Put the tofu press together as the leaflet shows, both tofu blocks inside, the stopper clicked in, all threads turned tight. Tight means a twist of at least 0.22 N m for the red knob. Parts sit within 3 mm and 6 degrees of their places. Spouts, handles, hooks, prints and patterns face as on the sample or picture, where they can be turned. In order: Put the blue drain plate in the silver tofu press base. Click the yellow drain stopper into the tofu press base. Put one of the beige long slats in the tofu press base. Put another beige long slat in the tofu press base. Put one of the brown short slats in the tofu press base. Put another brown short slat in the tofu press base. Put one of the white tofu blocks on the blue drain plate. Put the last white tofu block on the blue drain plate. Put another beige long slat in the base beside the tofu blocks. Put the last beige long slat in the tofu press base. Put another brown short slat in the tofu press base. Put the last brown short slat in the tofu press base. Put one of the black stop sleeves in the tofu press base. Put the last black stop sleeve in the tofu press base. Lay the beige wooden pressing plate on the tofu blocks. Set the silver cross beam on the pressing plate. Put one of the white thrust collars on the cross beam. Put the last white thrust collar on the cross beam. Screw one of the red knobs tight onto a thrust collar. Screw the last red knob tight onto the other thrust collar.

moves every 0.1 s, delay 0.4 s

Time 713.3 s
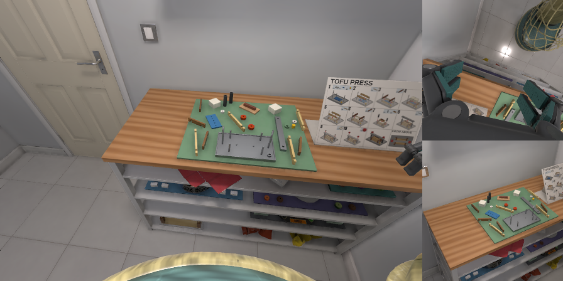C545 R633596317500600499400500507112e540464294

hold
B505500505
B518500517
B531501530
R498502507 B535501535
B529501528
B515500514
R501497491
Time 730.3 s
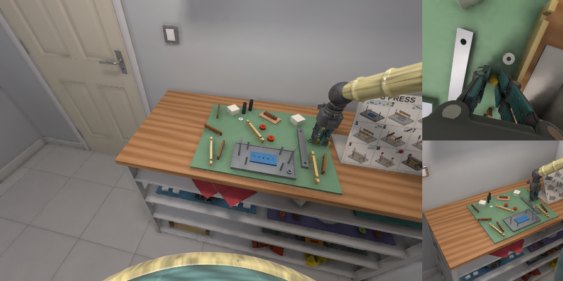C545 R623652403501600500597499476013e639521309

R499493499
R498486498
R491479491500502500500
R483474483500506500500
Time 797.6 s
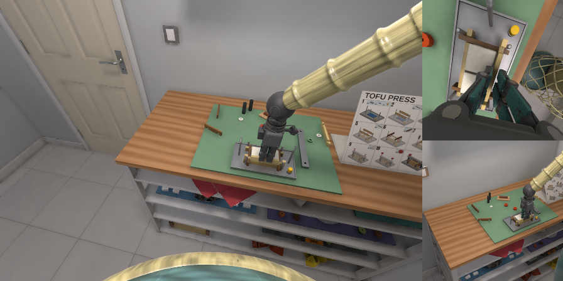C545 R553641369500600499476499403019e609493312

R501478501
R504467503500499500500e516492480
R514463508500495500500
R526466516500488500500
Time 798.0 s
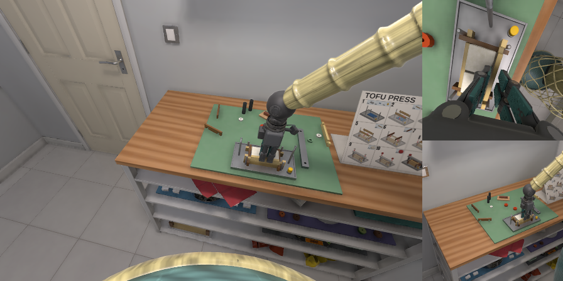C545 R553640369500600499476499403019e609493312

R537477525499482499500
R544492530499478499500
R547504532499476499500e533530500
R549510532500474498500e530533504
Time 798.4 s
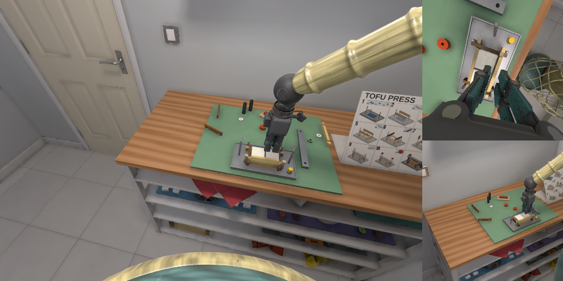C544 R558626372500600500482500402019e616490304

R549513532500472498500
R548514532500471498500
R547514532499470498500
R548513532499470498500
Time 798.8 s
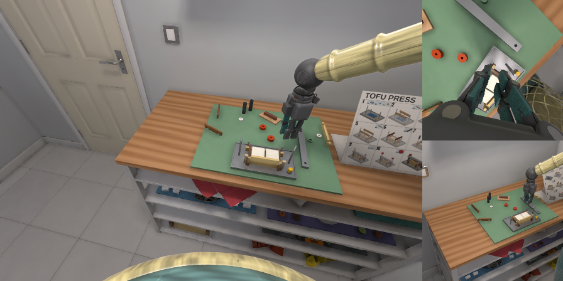C545 R577623384501600499515499401019e630499300

R548513532499471499500e515531507
R548514532499471499500e513531508
R548514532500472498500e509529510
R547514532500474498500
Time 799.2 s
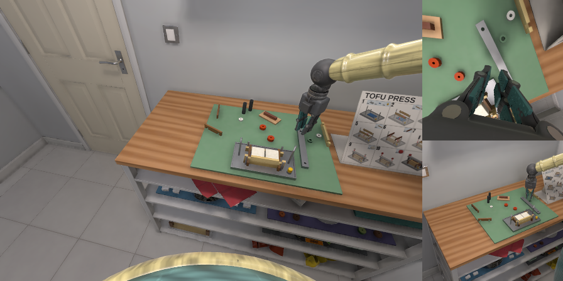C545 R598629398503600498556497417019e640512302

R543513530499477499500
R538513526499481499500
R532512522500486499500
R525511517501490499500
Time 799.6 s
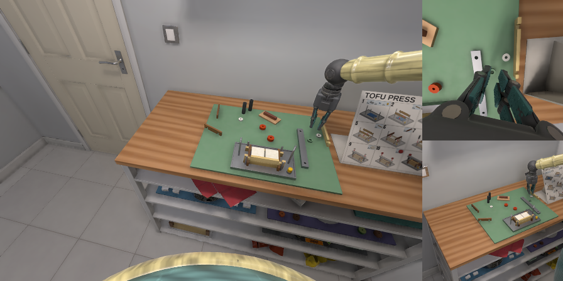C545 R620635411505600498585495448019e645525306

R516509512501493499500
R508508507501496499500
R503505504501498499500
hold
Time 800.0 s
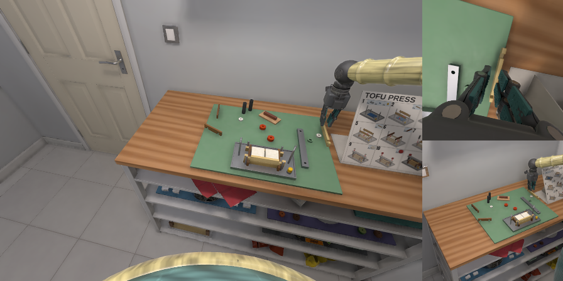C545 R636640421505600498596494471019e645535311

hold
hold
R499505500
R500510500e501507502
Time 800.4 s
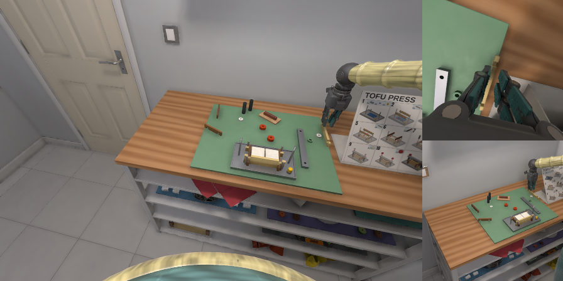C545 R640643424506600499597494476019e644539314

R500512500e501509504
R500512500e500507504
R499509499e500504502
R498505499e500503502
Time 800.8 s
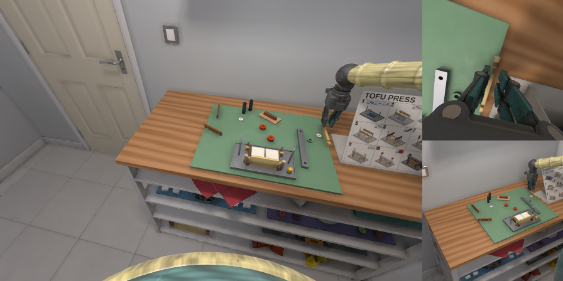C545 R640645424506600499597494476019e644539314

R499502500e500502501
hold
hold
hold
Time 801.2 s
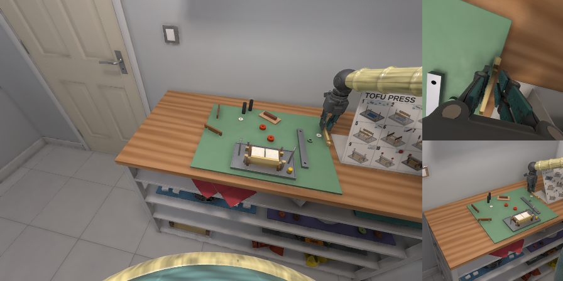C545 R640650424506600499597494476019e645542315

R499498499500500500481
hold
hold
hold
R499499500
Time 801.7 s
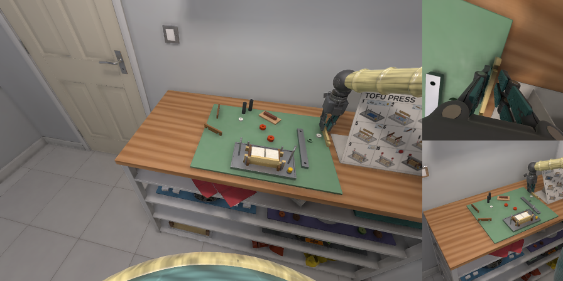C545 R640650424506600499597494476019e645543315

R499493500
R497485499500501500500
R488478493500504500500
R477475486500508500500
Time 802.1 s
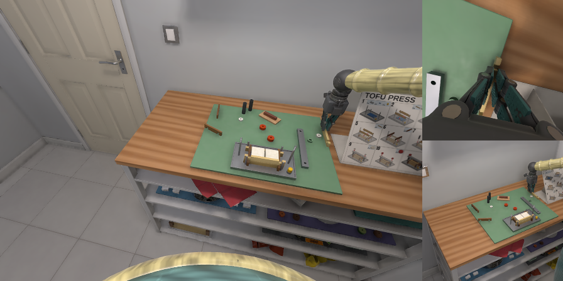C545 R640650424506600499597494476009e645543315

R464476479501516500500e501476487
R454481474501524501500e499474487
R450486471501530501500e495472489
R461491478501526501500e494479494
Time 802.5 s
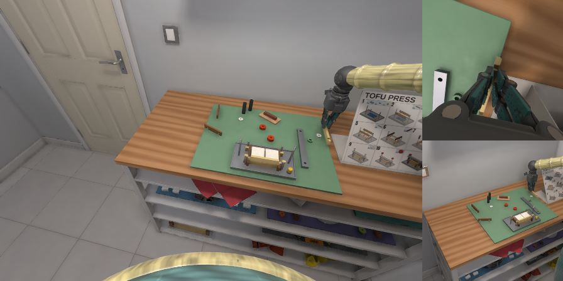C545 R638645423506600499596494474010e645539313

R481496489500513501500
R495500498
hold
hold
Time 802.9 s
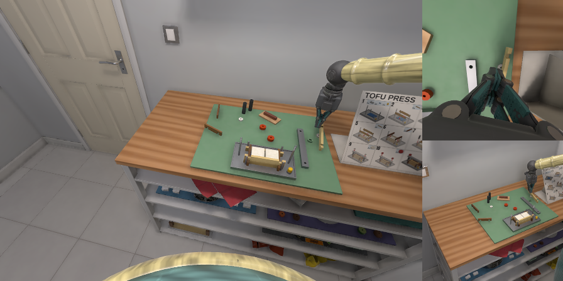C545 R620636413505600500583495444000e644527308

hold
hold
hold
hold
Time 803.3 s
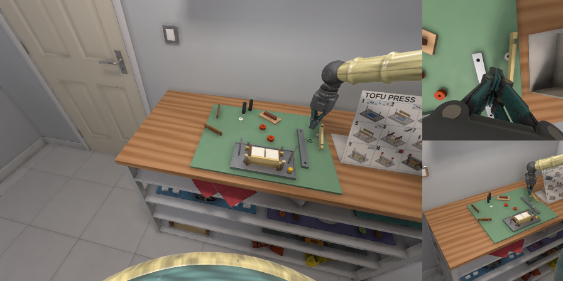C545 R615636410505600499576496435000e643525307

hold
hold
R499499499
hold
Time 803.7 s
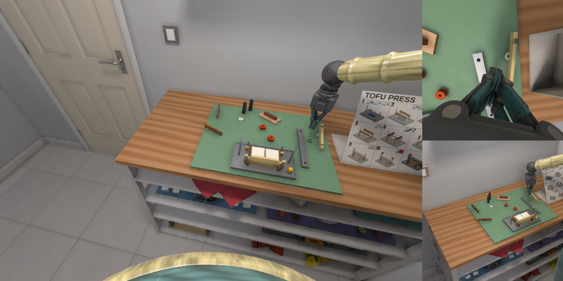C545 R615635411505600499576496435000e643525307

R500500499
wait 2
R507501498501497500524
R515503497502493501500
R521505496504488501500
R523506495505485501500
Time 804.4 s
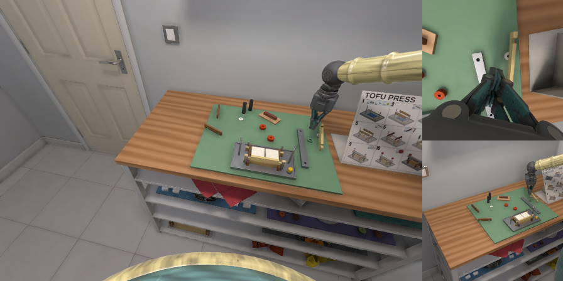C545 R615636410505600499576496435000e643525307

R522509495505484501500
R519510496504485500500
R512510497503490500500
R506508499502495500500
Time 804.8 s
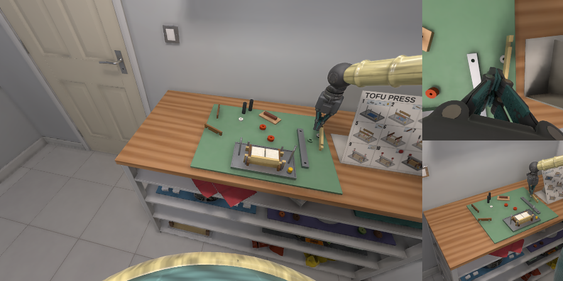C545 R621637409504600503582499443000e648527303

Re504506498
hold
hold
R500500499
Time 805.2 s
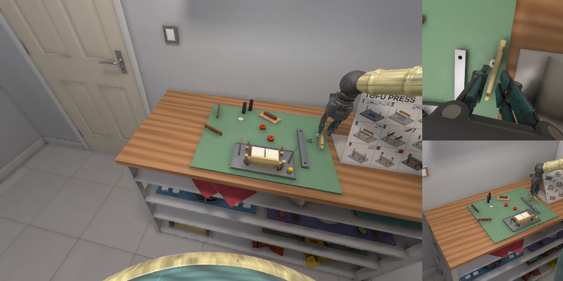C545 R629641407501600509592502461024e654532297

hold
hold
hold
R499504501500500501500
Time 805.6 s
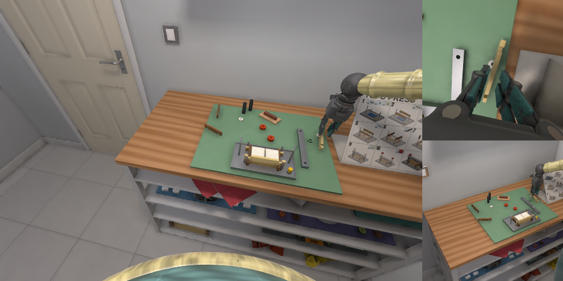C545 R629642407501599510593503462024e656533296

R499508501500500502500
R500511501
R500510500500500501500
R499508500
R499505500
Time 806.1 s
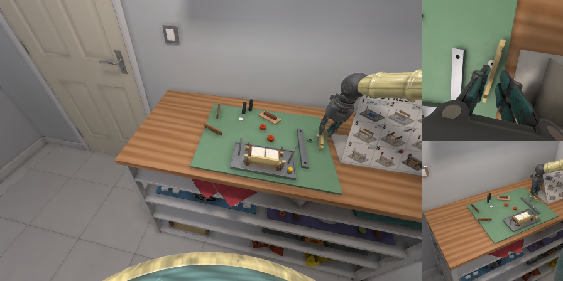C545 R629643408501599510593503462024e656534296

hold
hold
hold
R499500499
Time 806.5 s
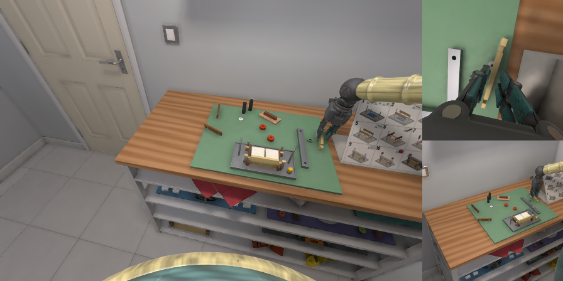C545 R630648408499599510592505462024e656536297

R499501500
R499501500
hold
hold
hold
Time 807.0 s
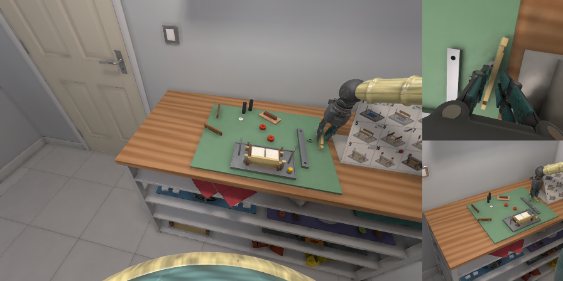C545 R630648408499599510593505462024e656536298

R499499500500500500483
hold
hold
hold
hold
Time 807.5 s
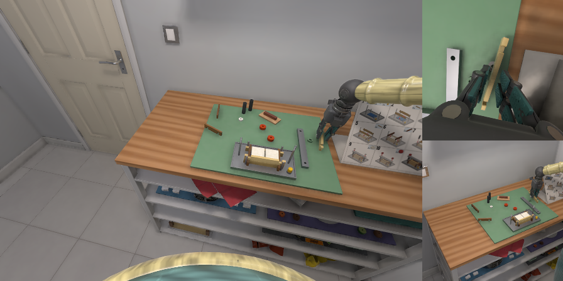C545 R629649408499599510593505462024e656536298

hold
R500495499501500500497
R499488499
R492479497500502500500
R481472494499506500500
R466470490498513501500e493479496
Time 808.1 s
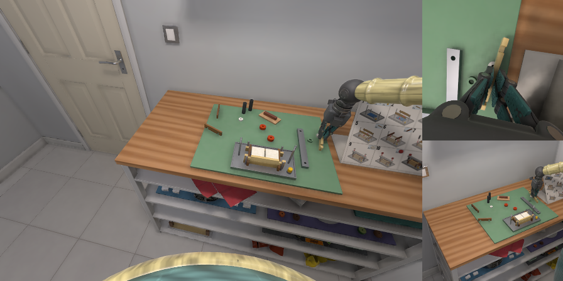C545 R629649408499599510592505462009e656536298

R452475484498522502500e487475501
R444482482497530502500e479471508
R441487481497536502500e473469512
R441490482497539502500e469468514
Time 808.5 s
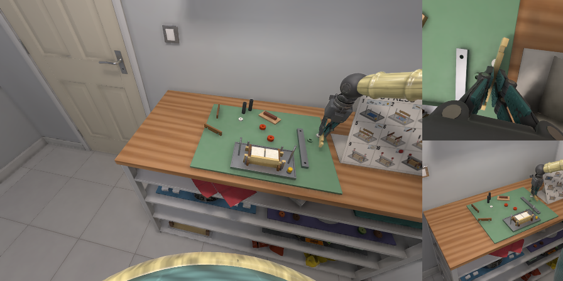C545 R626641407499599511591505459009e655531296

R444491482497539502500e466469516
R445492481496539501500e463469516
R442492481497539501500
R443495482497535501500
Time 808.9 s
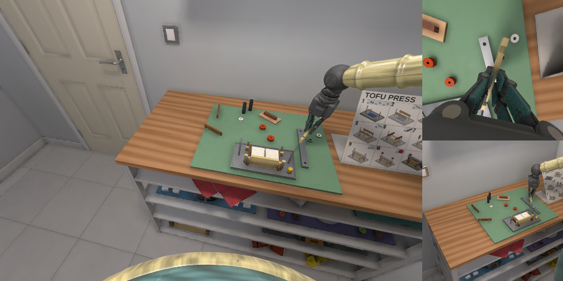C545 R603632400500600507566506425009e647519298

R447498483498529500500
R456504485498521500500e465485515
R467510490499513500500e475494514
R479514494499508501500
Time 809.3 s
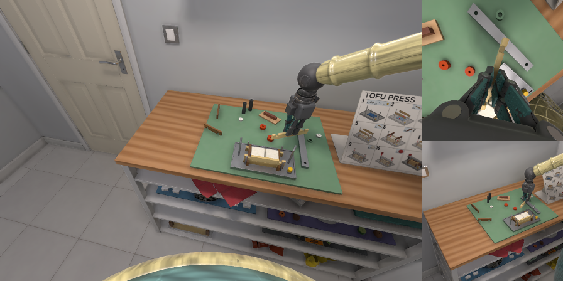C545 R579629392501600503512502401009e630505305

R490512497
R496508499
hold
hold
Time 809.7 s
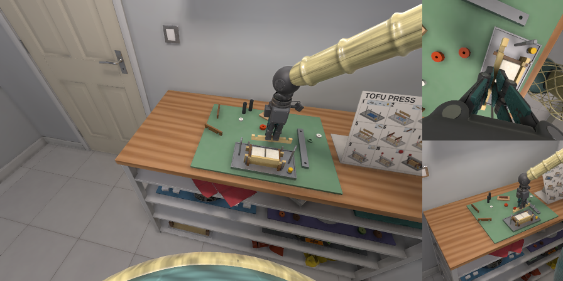C545 R559630386502600500479500402009e615497312

hold
hold
hold
R500501500
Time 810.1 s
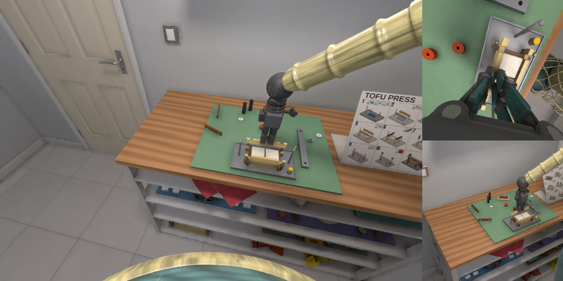C545 R557634386502600499476499403009e612498315

R500503500
R500507500
R500510501
R500512501
R500512501
R500509500
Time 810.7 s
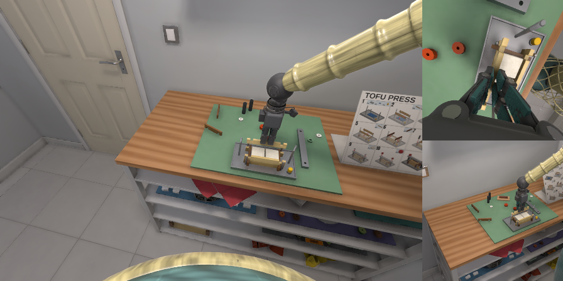C545 R557635386502600499476499403009e612498315

R499505500
hold
hold
R500500500
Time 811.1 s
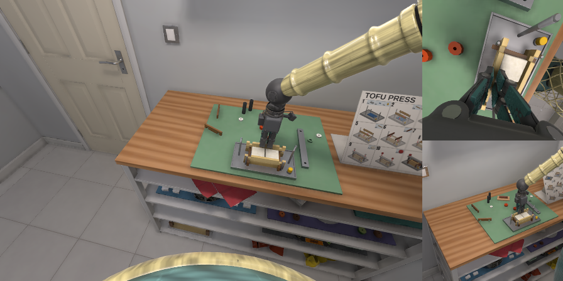C545 R557640386501600499476499403009e611500317

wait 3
R500499500500499500509
hold
hold
R499500499
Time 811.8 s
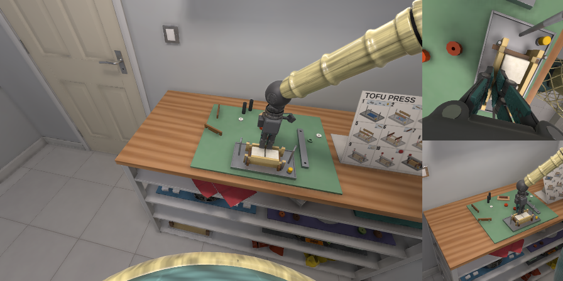C545 R557641386502600499476499403009e611501318

R498496500
R497490501
R489486508500502500500
R476487517500505500500e483499509
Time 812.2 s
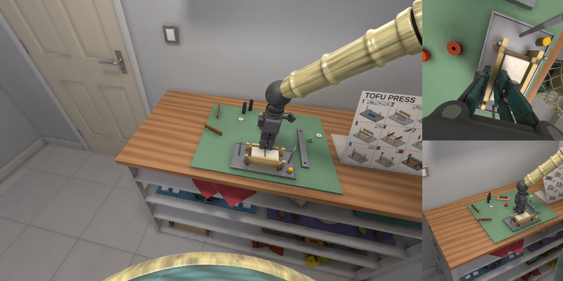C545 R557641386501600499477499403018e611501318

R463492526500508500500e471503519
R454497533501510500500e462507525
R450500535501512500500
R449501536501514501500
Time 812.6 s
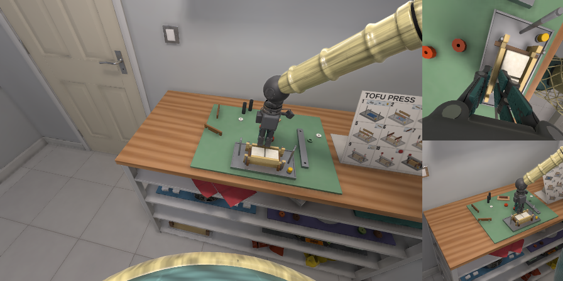C544 R553637389501600499475499403018e609500318

R450502536501514501500
R451503535501514501500
R453504534501513501500e460519522
R457506530501511501500
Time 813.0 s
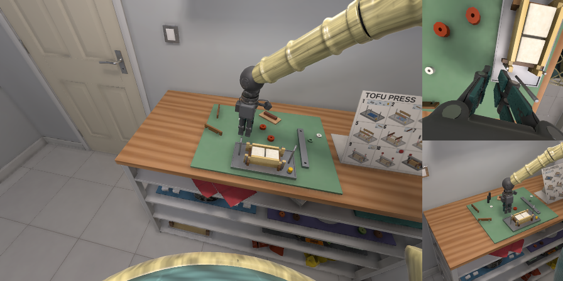C545 R534636403501600499460500408018e594502328

R466510524501508501500
R475512519501506501500
R484512512
R493510506
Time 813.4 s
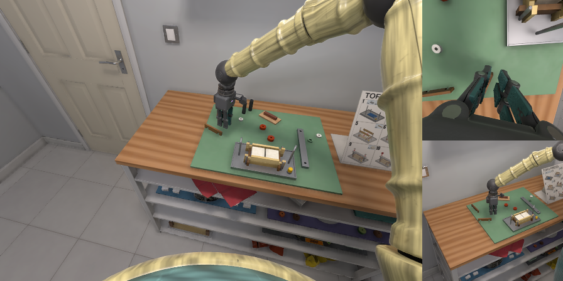C545 R514637418500600499442499418018e575509339

R498507502500501500500
hold
hold
hold
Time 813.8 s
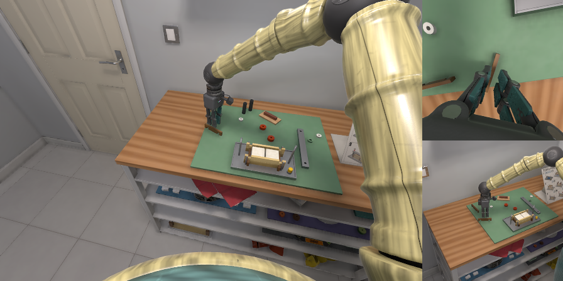C545 R504642426500600499437499423018e564517345

hold
hold
R500500500
R501500500
hold
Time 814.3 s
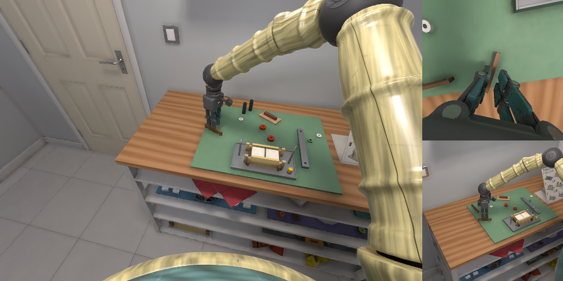C545 R504644426500600499436499423018e563518346

hold
hold
R499505500500500500512
R499510500
R500513500
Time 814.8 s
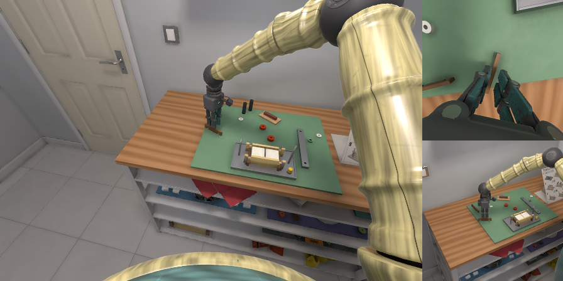C545 R504644426500600499436499423018e563518346

R500512500
R500509500
R500506500
hold
hold
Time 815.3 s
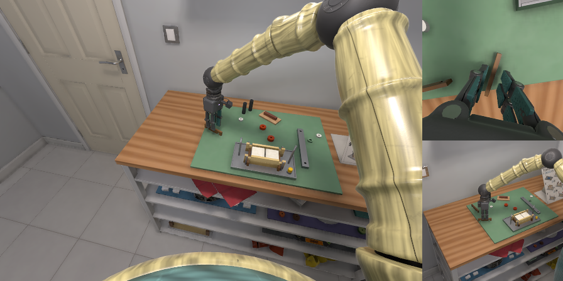C545 R504647426500600499436499423030e562520347

hold
hold
R500500500500500500470
hold
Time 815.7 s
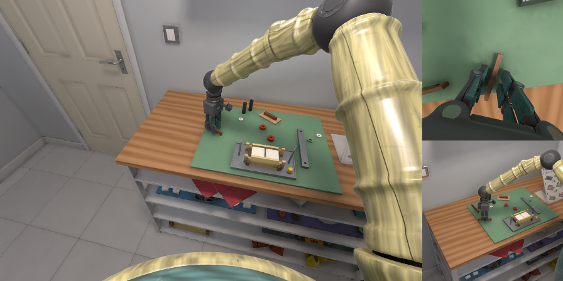C545 R504650426500600499436499423030e562522348

hold
hold
hold
hold
R500499499
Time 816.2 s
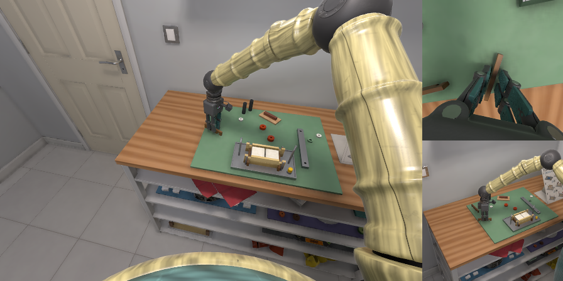C545 R504650426500600499436499423009e562522348

R500492499
R500483499
R503471496500501500500e509483490
R507461491500503500500e513474485
R516455481500511500500e516462477
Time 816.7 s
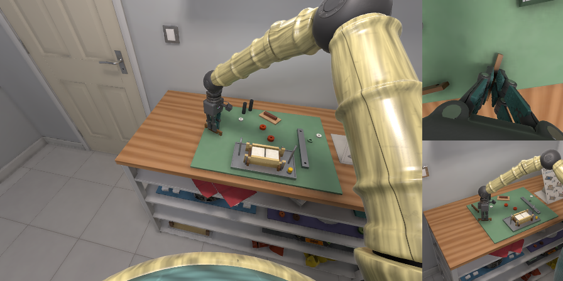C545 R504650426500600499436499423008e562522348

R524455470500519500500
R531462462500527500500
R536470458499532500500
R538477455498536500500
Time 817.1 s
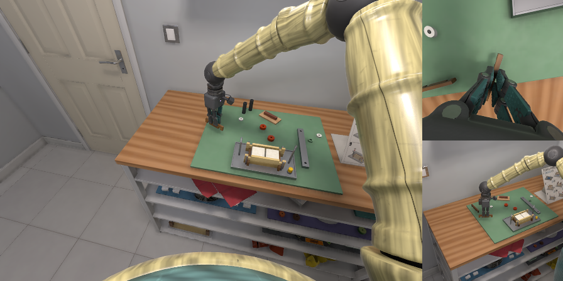C545 R506639424500600500434499425008e565514343

R539481453498537500500
R539489453499536500500e507464460
R538499455499532499500e504472466
R532516464499525499500
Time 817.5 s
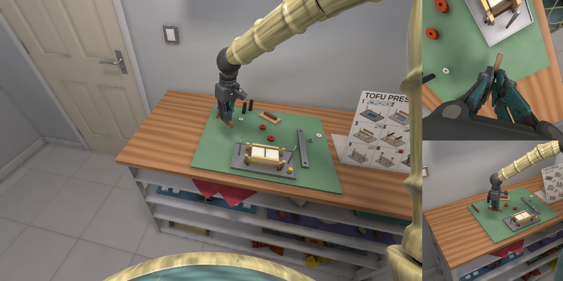C545 R518622409499600501411500454008e571493328

R523531475499519500500
R512535486499512500500
R506531493
R502521497500502499500
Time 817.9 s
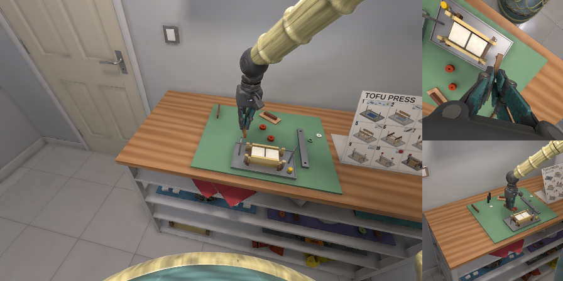C544 R534617389499600501400499504008e574477311

R500513499
R499506500
hold
hold
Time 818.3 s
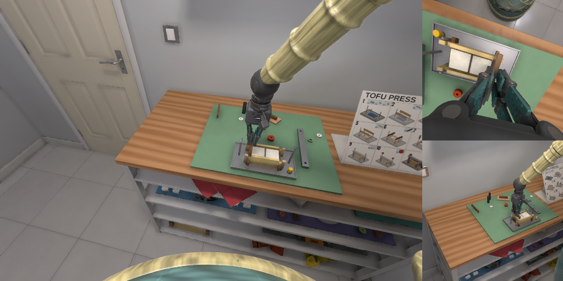C545 R541630381499600500403499523008e571478312

hold
hold
hold
hold
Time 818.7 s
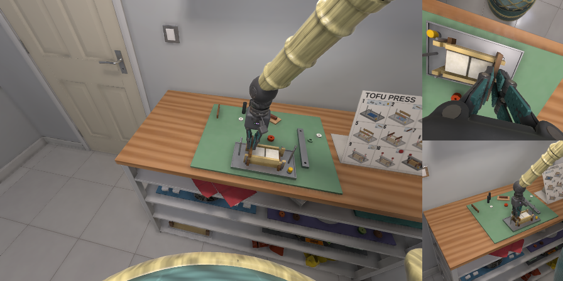C545 R541634381500600500403500524008e569479315

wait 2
R499506500
R499512500
R500515500
R500513500
R500510500
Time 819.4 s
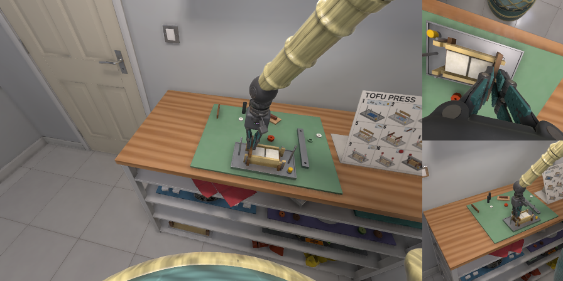C545 R541634381500600500403500524008e569479315

R500507500
hold
hold
hold
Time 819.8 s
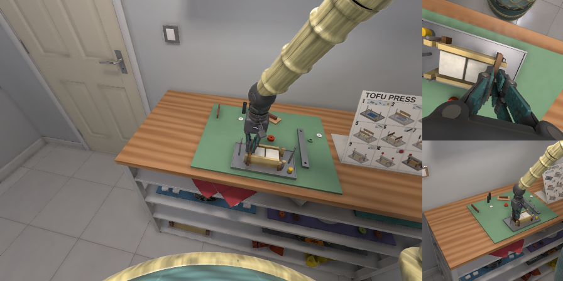C545 R541639381500600500403500524008e568482318

R499500500500500500510
R499500500
hold
hold
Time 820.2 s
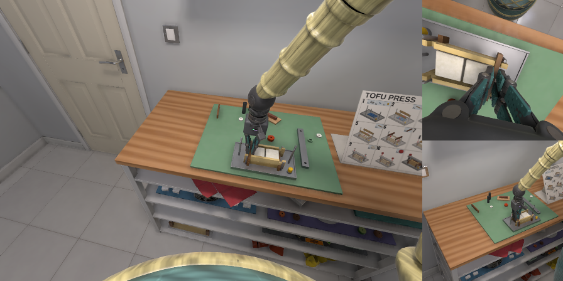C545 R541641381500600500403500524008e567483319

R500498500
R500492500
R500484500e507492491
R499472502e510487485
